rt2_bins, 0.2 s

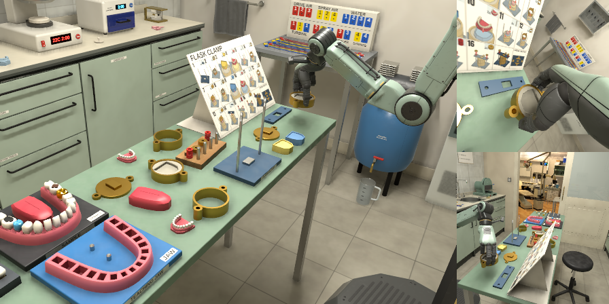R 586 -16 959, -6 -8 -100, 75 -66 1, 86, tips 20 6 149, 31 111 150, 8 111 150, -14 51 67. Base. Camera -175 1236 1489, 58 -66 -48, -73 -69 6

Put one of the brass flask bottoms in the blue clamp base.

0 122 154 148 128 129 154 97 128 128 128 128 128 128 128 128 128 128 128 128 128 128 128
